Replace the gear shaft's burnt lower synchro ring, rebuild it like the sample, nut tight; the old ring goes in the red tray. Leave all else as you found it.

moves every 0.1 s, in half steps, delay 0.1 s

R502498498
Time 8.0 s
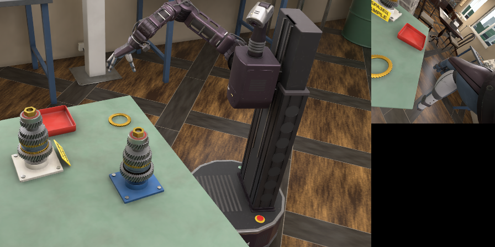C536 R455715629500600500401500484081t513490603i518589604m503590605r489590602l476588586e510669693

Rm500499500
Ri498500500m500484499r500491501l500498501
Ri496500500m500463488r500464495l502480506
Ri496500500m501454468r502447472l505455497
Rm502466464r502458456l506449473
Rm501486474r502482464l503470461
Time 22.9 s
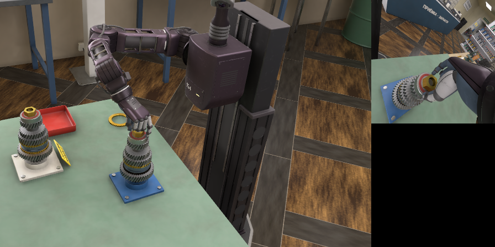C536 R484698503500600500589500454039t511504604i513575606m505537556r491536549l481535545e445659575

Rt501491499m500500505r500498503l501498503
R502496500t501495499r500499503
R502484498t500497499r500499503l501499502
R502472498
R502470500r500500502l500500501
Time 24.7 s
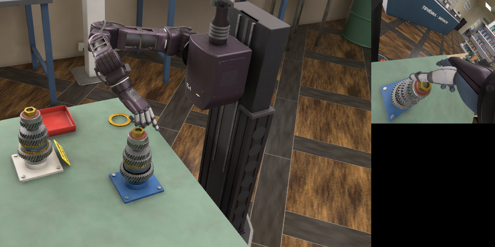C536 R483691504500600500589500454041t563535594i518608594m503569605r489548592l481536572e446656576

Rt485524485l490543485
Rt489507498i499497504m501503497l498512492
Rt496494506i494477518m500479514r501490506
Rt492482510i491449524m500434514r502454513l503478512
Rt485470509i495433515m501416483r505425490l510445505
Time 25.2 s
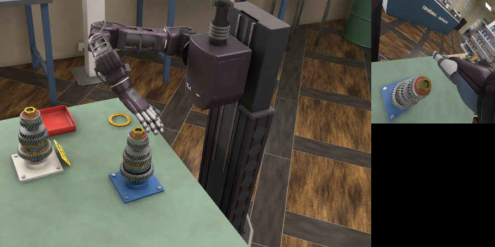C536 R483691504500600500589500454020t549584566i520612591m504622592r486613590l466599575e446656576

Rt476463500i499447503m502439462r505435464l513438479
Rt478472496m502476467r504468457l510459464
Rt486482495i500491498l506488472
Rt494492496m500498494
Rt496497497m500499496l501500497
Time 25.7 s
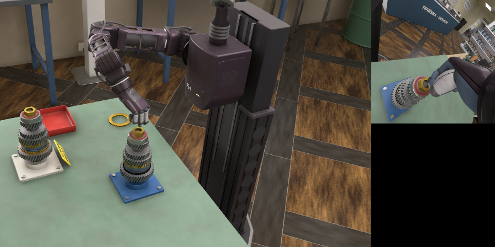C536 R483691504500600500589500454000t522541571i514543606m505537567r492534558l481532554e446656576

R500500502498504500500t498498498i500497499m500500497r500500499
R497500503497508497500t498499499
R494502509493516492500l500500499
R491502512490522488500e484508546
R488502516489526485500
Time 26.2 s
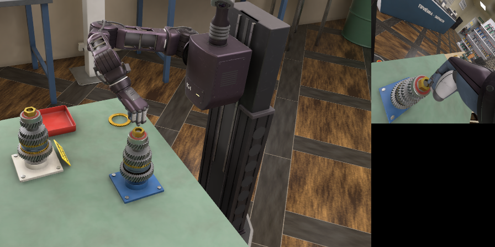C536 R482691505503600497585496448000t518537568i514540605m505537562r492534556l481532550e444657579

R488502518489528485500
R488502516489526485500
R489504514489526485500
R492510510490522488500
R497516505493514492500
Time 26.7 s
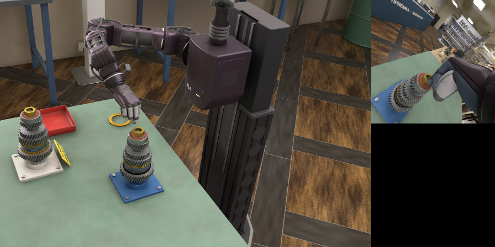C536 R479692508515598484569479430000t518537568i514540605m505537562r492534556l481532550e440661594

R500522502497508497500
R502528498
R505522495
R510510490
R506500481
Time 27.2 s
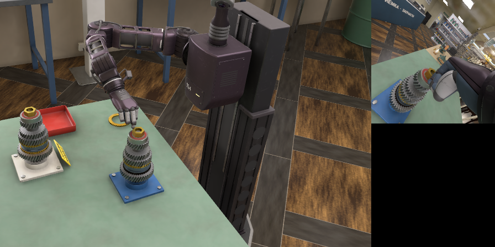C536 R478698509517597480562474426000t518537568i514540605m505537562r492534556l481532550e439665597

R494498472
R496500464e504494472
R506500464e506496464
R521498470e507494469
R534498477e506494475
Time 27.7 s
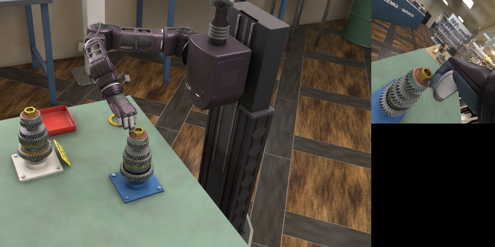C536 R478698502517597480562474426000t518537568i515536603m505537562r492534556l481532550e440665590

R539498490i499505502e503492484
R544500504i499504501e501488496
R535502518i500502501e501486506
R524500530
R511498535
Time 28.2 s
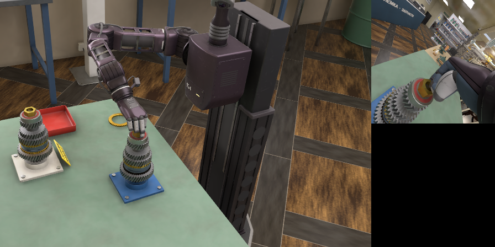C536 R486698500517597480563474426000t518537568i514542605m505537562r492534556l481532550e441662587

R498498536i500498499
R485500532
R474500523
R465500511i500496499
R460500495
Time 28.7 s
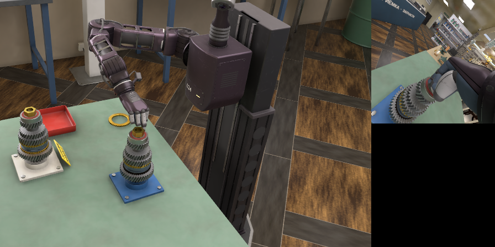C536 R485698508517597480563474427000t518537568i514541605m505537562r492534556l481532550e440663595

R468500479
R480500469
R495500466i499502501
R505498466e505496468
R519498469i499504501e506488471
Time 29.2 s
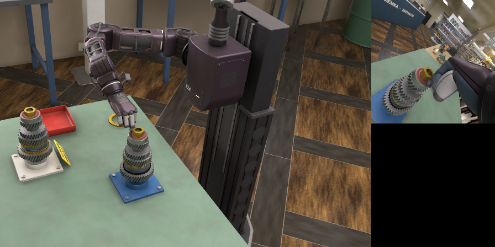C536 R478698505517597480562474426000t518537568i515537603m505537562r492534556l481532550e440665592

R532500474
R541500489i499505502
R544498505i499506502
R537498520
R526500530
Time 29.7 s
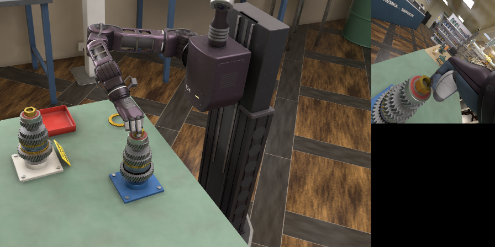C536 R484698499517597480563474426000t518537568i514542605m505537562r492534556l481532550e441663587

R511500533
R499498534i500498499
R485498530
R474500523
R465500509i500497499
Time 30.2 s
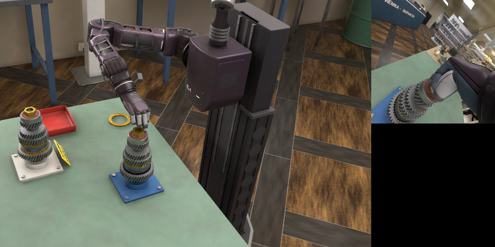C536 R486697507517597480563474426000t518537568i514543605m505537562r492534556l481532550e440662594

R460500493e499504506
R468500479i500501500
R480500469i500501500
R495500466
R505498466i499504501
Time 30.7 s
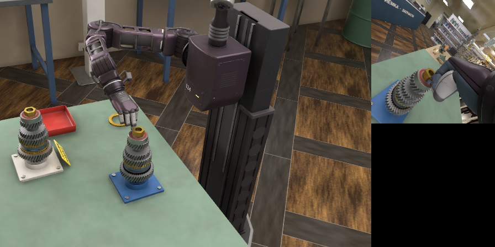C536 R478698505517597480563474426000t518537568i515537604m505537562r492534556l481532550e440664594

R519498469i499506502
R532498474i499506502
R539500488i499506502
R544500505i499504501
R537498520i499503501
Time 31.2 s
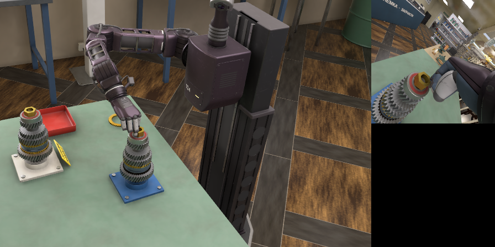C536 R482697498517597480563474426000t518537568i514541605m505537562r492534556l481532550e441663587

R526498530
R511500535i499500500e494492529
R499500534i500498499e495492532
R486500528i500498499
R474500523i500497499
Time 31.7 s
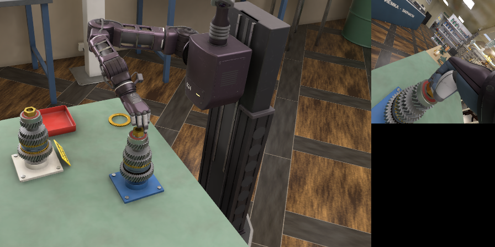C536 R487697506517597480563474426000t518537568i514545606m505537562r492534556l481532550e440661592

R465498511i501495498
R460500495500500500500
R468500479
R480500469i499503501
R493500466
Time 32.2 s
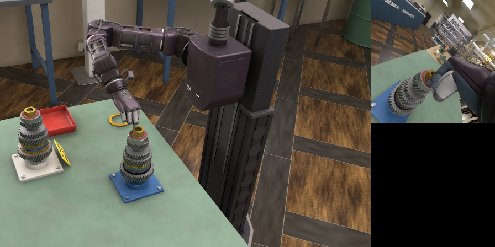C536 R479697507517596480563474427000t518537568i515538604m505537562r492534556l481532550e440664595

R505498466
R521498470
R532498474i500502501e506486475
R541500489i500503501
R544500504i499503501
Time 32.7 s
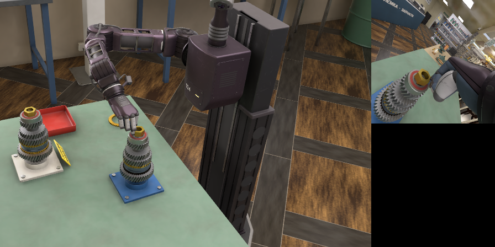C536 R480697499517597480563474426000t518537568i515538604m505537562r492534556l481532550e441664587

R537500520i499502501
R526498530
R513500536i500499500
R498500536
R485498532i501497499
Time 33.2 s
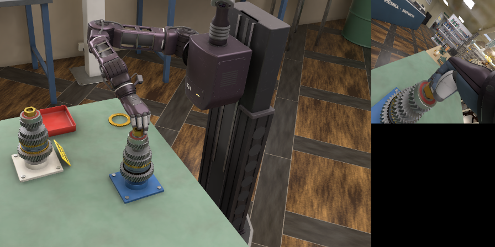C536 R487697503517597480563474427000t518537568i514544606m505537562r492534556l481532550e441661590

R474498523i501494498
R467500509i501492498
R460500495e499508506
R463500480e501500494
R478500471e503504478
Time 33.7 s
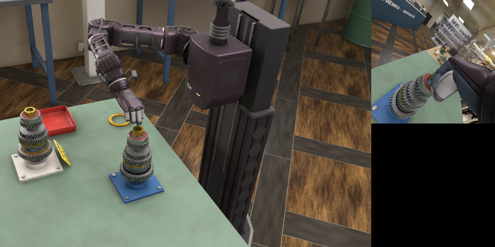C536 R481697509517597480563474427000t518537568i515537604m505537562r492534556l481532550e440663596

R491498476i500501500e502504482
R498498489
Ri499504501
Ri499505502
hold
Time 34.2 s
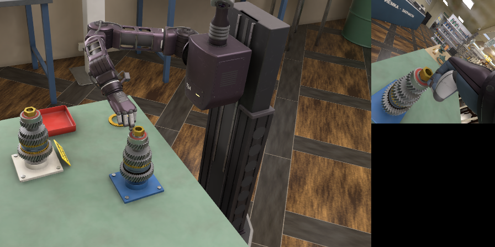C536 R477697504517597480563474427000t518537568i515537603m505537562r492534556l481532550e440664593

R507500487i499505502
R512500474
R523500470
R534500475
R541500489i499506502
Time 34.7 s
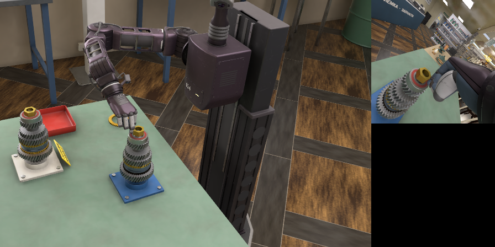C536 R478697501517597480563474427000t518537568i515537603m505537562r492534556l481532550e441663589

R542500505
R533498517i499503501
R523498527i500497499
R512500531e496486528
R499500533i501495499
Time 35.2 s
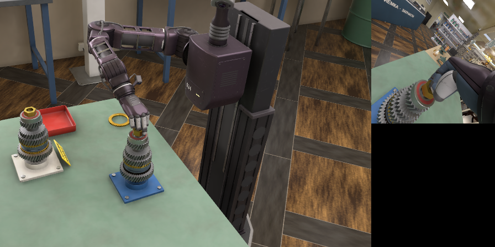C536 R487697502517597480563474427000t518537568i514545606m505537562r492534556l481532550e441661589

R485498530i501493498
R474498525
R465500511
R462500494i500496499
R468500479
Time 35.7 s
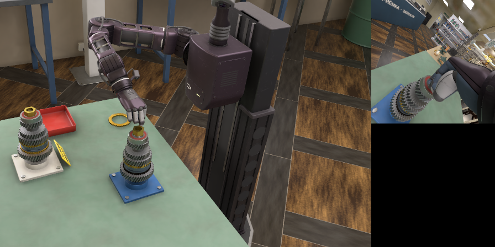C536 R483697509517597480563474427000t518537568i515539604m505537562r492534556l481532550e440662596

R478500469i500501500
R493498466i500502501
R505498466
R521500470i499506502
R534500477i499505502
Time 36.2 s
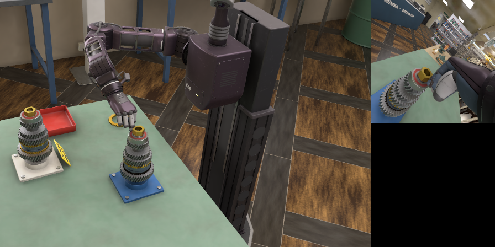C536 R478697502517597480563474427000t518537568i515535603m505537562r492534556l481532550e440664590

R541500489e506482483
R544500504i499503501
R536498506i500502501
R521498498
R512488492505500503500i500499500
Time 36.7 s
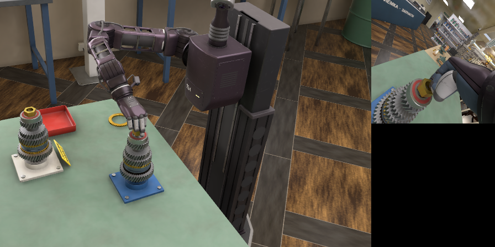C536 R486697499517597480563474426000t518537568i514542605m505537562r492534556l481532550e442660586

R508470492512500511500i500499500
R502460502517500516500i500499500
R492464517521500517500
R485476523519500516500i500499500
R485490523517500514500
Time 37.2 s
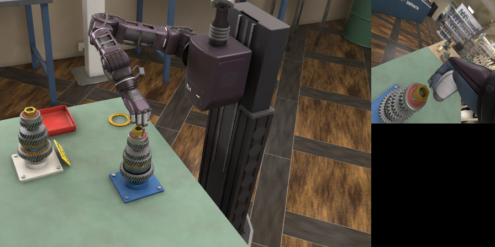C536 R486690500507599492565489424000t518537568i514541605m505537562r492534556l481532550e445651582

R491500514510500508500
hold
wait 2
Rt499500503i499505501
Rt499497518i499514503
Rt497480534i497531504
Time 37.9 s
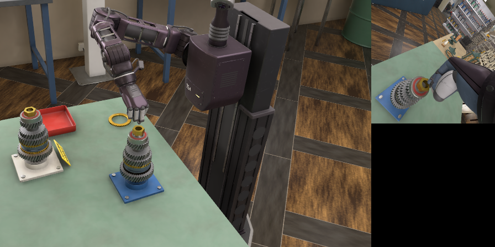C536 R483689504500600499565499424000t518537568i514540605m505537562r492534556l481532550e446647583

Rt494460532i497540500l501500500
Rt497459517i500536497
Rt499472502i501522496
Rt500487497i501511497
hold
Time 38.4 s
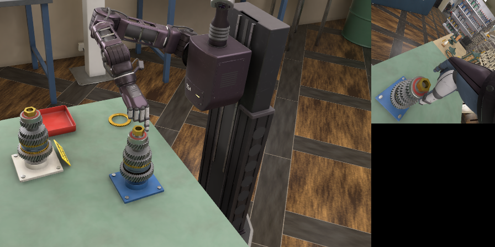C536 R483689504500600499565499424053t513495605i513585605m505537562r492534556l482532550e446647583

hold
R502504500502540500500t500513501i500490501e509456514
R502510498502580500500t500517501i500488501
R504508501500592500500t500515501i500487501e550386513
R504508501500588500500t500503500i500492500e569388495
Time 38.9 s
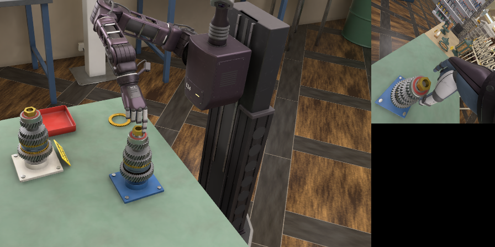C536 R483690504500600500540500408045t513501604i513579605m505537562r492534556l482532550e448638585

R502508500500590500500t500505500i500493500m500500499r500500499l500501500e566416480
R502504498500594500500i500497500m499500500r499500500e557444465
R501498496498600500500t500502500i500498500m500499500r500500501
R503498497498602500500t500507500i500492500m500500499r500500499l500500499
R504504499500584500500t500501500i500498500m501500500r501500500l501500500e561474446
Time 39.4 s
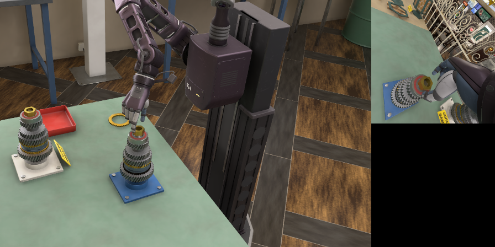C536 R483692504500600500457500410032t513509604i513570605m505536562r491534555l482533550e465617579

R502512498500544500500t500507499i500493499m500500499r500500499l501500499
R500518498500514500500t500498500i500502500m500500501r500500501l500500501
R500522502
R502518500t500509500i500496500
Rt500511500i500489500
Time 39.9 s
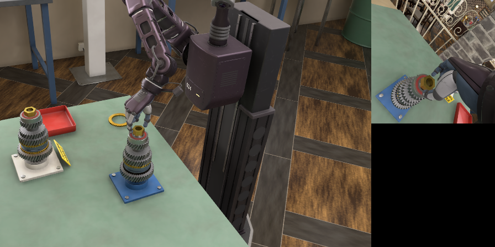C536 R483694504500600500426500433026t513513604i513565605m505536562r492534555l482533550e472615570

R502502500t500504499i500495499m500500499r500500499l501500499
Rt501507498i501493498m500500498r500500498l501500498
Rt501512497i501488497m500500497r500500497
Rm500500497l500500498
R502498498500480500500t500512498i501488498m500500497r500500498l500500498
R500496498500438500500m500500497r500500498e458512542
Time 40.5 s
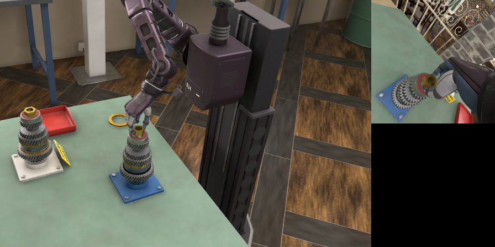C536 R483696504500600500426500433016t513519604i513559605m505536559r492534553l482533548e472616570

R500494500500408500500r500500498l501500498
R502494502500402500500t501513497m500500497r500500498e444528557
R502494500498408500500
R502494498498414500500t499511497i502487496m500500498r500500498l500500498
R502494498498418500500e431588526
